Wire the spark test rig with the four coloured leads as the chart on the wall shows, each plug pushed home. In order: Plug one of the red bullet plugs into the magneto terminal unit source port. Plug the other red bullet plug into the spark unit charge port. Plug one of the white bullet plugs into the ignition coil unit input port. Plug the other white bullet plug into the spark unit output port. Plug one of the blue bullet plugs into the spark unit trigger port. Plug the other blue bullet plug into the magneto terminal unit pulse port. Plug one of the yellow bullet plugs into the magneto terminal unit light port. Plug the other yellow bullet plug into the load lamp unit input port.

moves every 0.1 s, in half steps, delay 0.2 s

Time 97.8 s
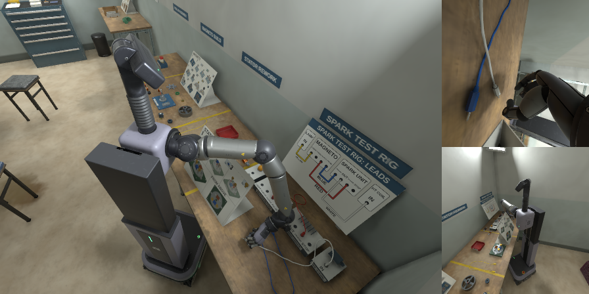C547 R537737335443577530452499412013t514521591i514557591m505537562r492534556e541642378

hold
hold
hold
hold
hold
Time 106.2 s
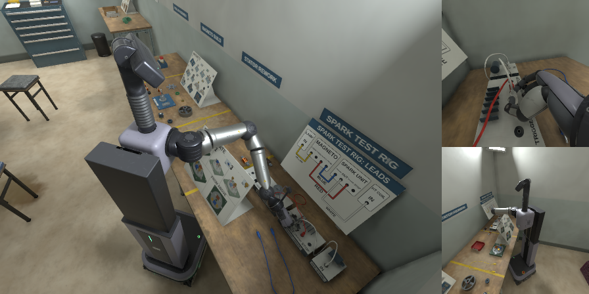C547 R592727347581559497497499400003t514527590i516548592m505538552r491536547e533658425

hold
R499498502500500496500
R499498502499500488500
R499500502499500484500
R499502502
R498504499
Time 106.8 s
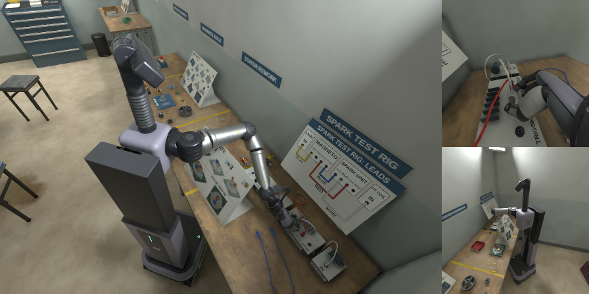C547 R593727347583556496497498400003t514527590i516548592m505538552r491536547e532659426

R498506499
R498506499
R497506501
R497506501
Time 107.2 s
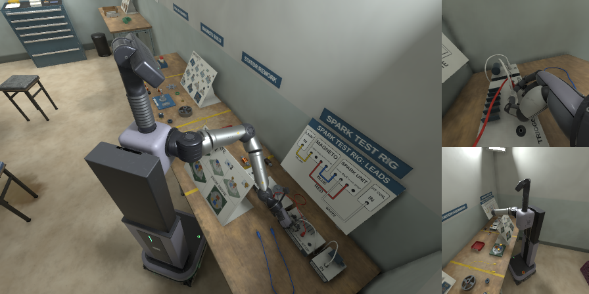C547 R593728347585553496497498400003t514527590i516548592m505538552r491536547e531663426

R499506502
R500508500
R500508500
R498508499t502507497
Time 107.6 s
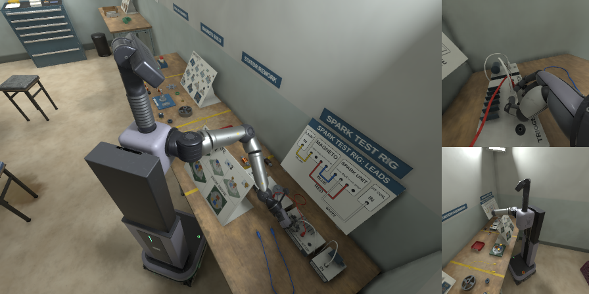C547 R593730347585553496497498400003t514527590i516548591m505538552r491536547e531664426

R497508501t502509496i501491494
R497508501t501511495i501490493
Rt501512494i502488492
Rt501513494i502487492
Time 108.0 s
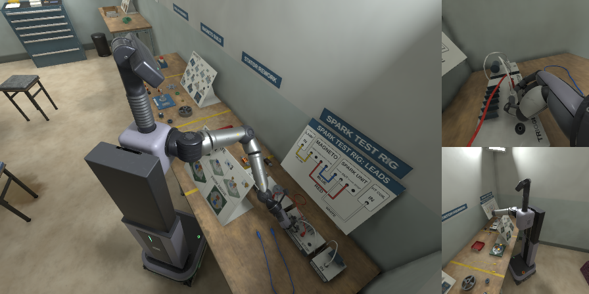C547 R593731347585553496497498400003t515527590i515548591m505538552r491536547e531665426

Rt501515493i499486491
hold
R499502502i503486490
hold
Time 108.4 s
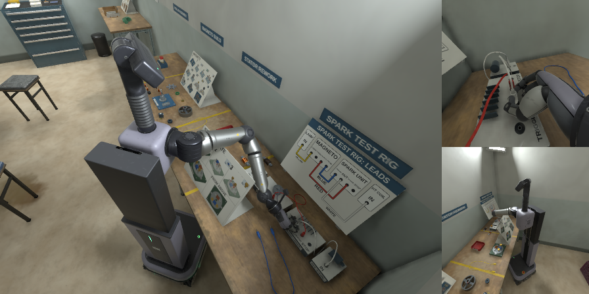C547 R593731347585553496497498400003t516528590i516547591m505538552r491536547e531665426

R499500502t500508497i501491495
R499498502t500501500i500499500
R499498502498500499500t500499500i500501500
Rt500497500i500502500
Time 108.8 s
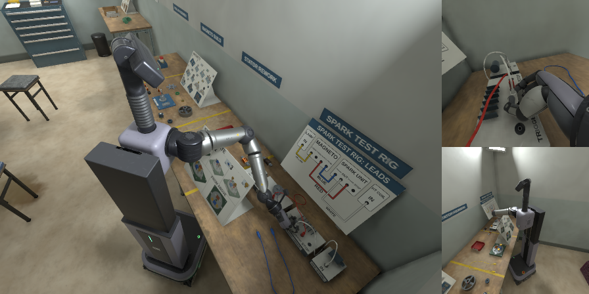C547 R593731347585553496497498400003t516527590i515548591m505538552r491536547e531665426

R499496502t500496501i500503500
R499494502502500501500t500497501
R499488502t500499500i501502500
R497482501t500501499i500503500m500499504r500499503
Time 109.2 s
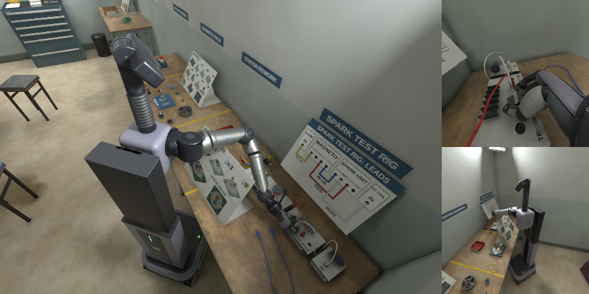C547 R593731347585552496497497400008t516524591i515551592m505538552r491536547e531666426

R497480501m500500505r501498505
R497480501t499501500i499502500m500500505r501498506
Rm500500505r500499505
Rm500500504r500499504
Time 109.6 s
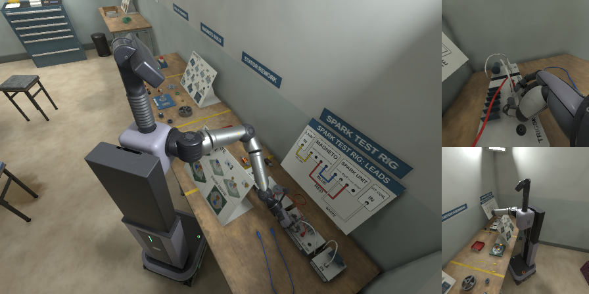C547 R593728347585553496497498400009t515524590i515554592m505537556r491535550e531663426

R500496500m500499504
hold
hold
R497498501
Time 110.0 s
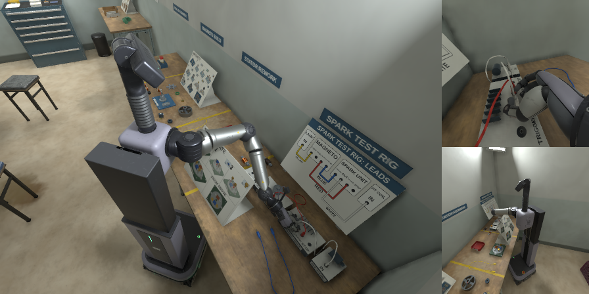C547 R593727347585553496497498400008t515524591i515554592m505537562r492533555e532661426

Rt500505500i500495500
hold
Ri501495500
hold
hold
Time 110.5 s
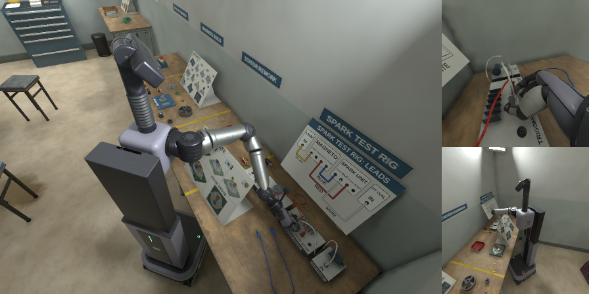C547 R593727347585553496497498400002t515528591i515550592m505536562r492533555e532661426

Rt500499499i500498499
Rt501504497i501494497m500500498r500501499
Rt500500499i500499499m500501500r500501500
Rt500505498i500496498m500500499r500500499
R497502501t499500501i499503501m500500501r500500501
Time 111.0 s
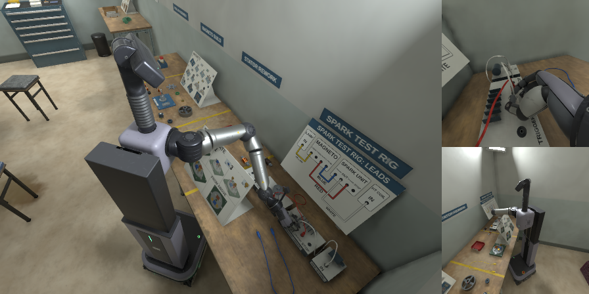C547 R593727347585553496497498400000t515530589i516546590m506536561r492534555e532661426

R497506501i499503502
R497510501t499500502i499503502r500500501
R500512500
R500516500
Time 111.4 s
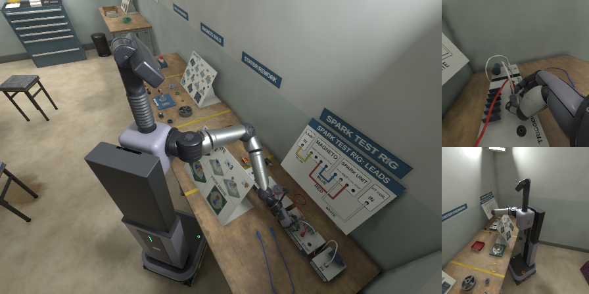C547 R593728347585553496497498400000t514531590i515548592m506536562r492534555e531662426

R500518500t499500501
R499520502i500499500
R499520502i500500501
hold
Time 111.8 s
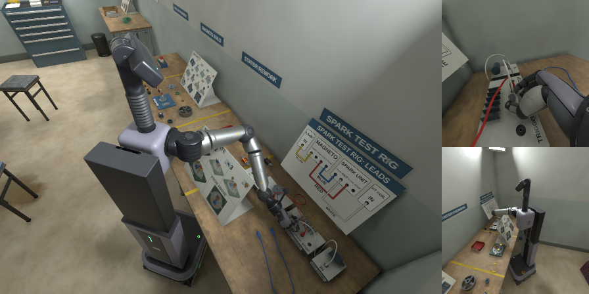C547 R593729347585552496497498400000t516531591i515548591m506536562r492534555e531663426

Rt497499500
Rt496499500
hold
hold
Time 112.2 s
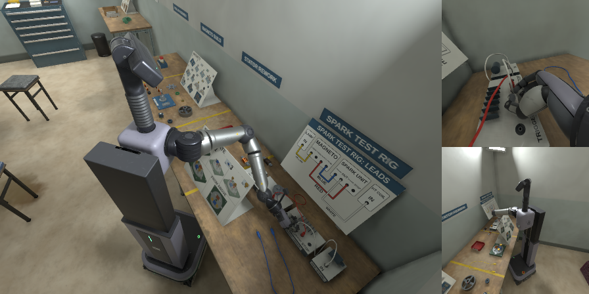C547 R593730347585552496497498400000t517531591i516548591m506536562r492534555e531664426

R501506503t495491500i498510501
R499502502t494488501i497513501
R499498502t494487502i497514502
R498492499t501496500i498509502
R496486500t503501499i500499500
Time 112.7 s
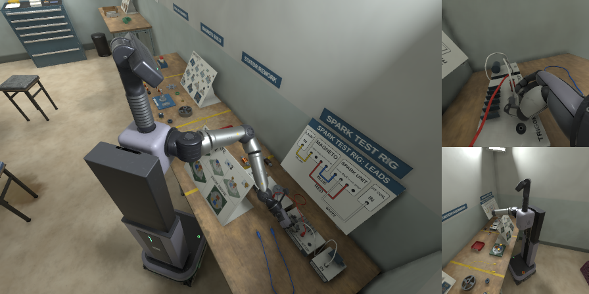C547 R593730348585553496497498400008t513524591i515553590m506536562r492534555e531664426

R493484501t503503499
R491484500
R488482501
R478476500
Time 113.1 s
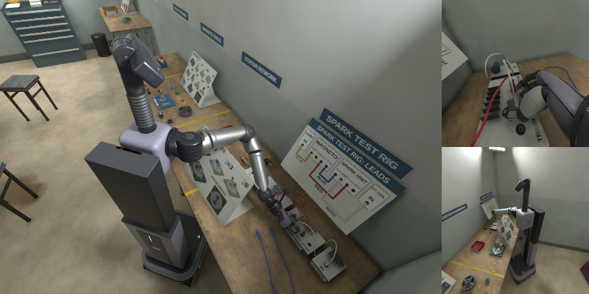C547 R593729347585553496497498400015t514521591i514559592m506536562r492534555e532662426

R470468501499498502500
R476468499494496513500
R488470497490490526500i500499500
R501472489483484540500
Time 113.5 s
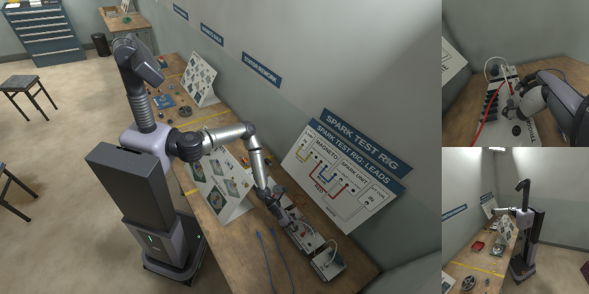C547 R590725347585553496497498400013t514521591i514558592m506536562r492534555e532658427

R507470481476478549500
R513468473474470550500
R516466468473460547500
R510470465474450541500e524462445
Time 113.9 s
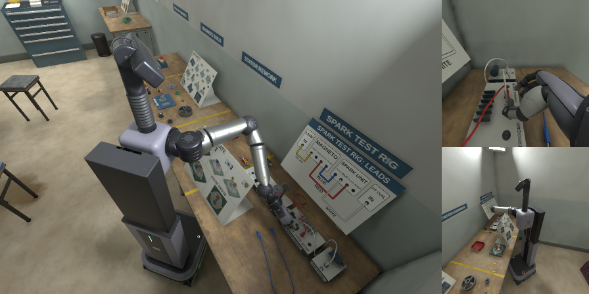C547 R589721346572569498506490401012t514522591i514557592m506536562r492534555e533650426

R500474462479440534500e523478442
R487482463484434528500
R475486464490432524500
R465492467495430520500
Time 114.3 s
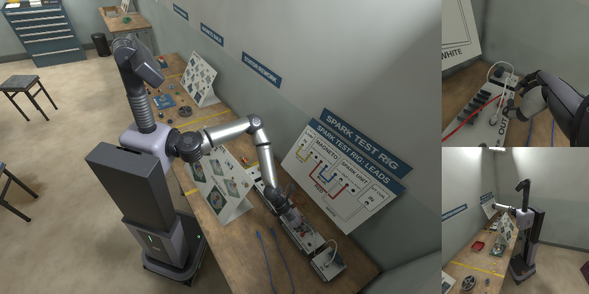C547 R590716340552585503537480409012t514522591i514557592m506536562r492534555e537643417

R457496470498430519500
R450502474502428519500
R448508479506428519500
R443524484509428518500
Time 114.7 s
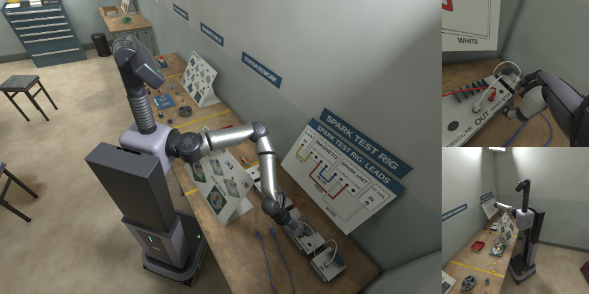C547 R585715335536592517572484433012t514522591i514557592m506536562r492534555e540644406

R444540488512430517500
R444562497515432516500
R446576505516434512500
R455580516516438508500
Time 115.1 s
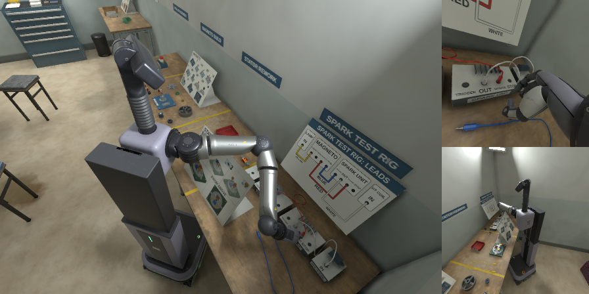C547 R575719332515594532595496469012t514522591i514557592m506536562r492534555e542649390

R467574522516444503500
R482560527512454497500
R493546528509462495500
R499526520504476495500
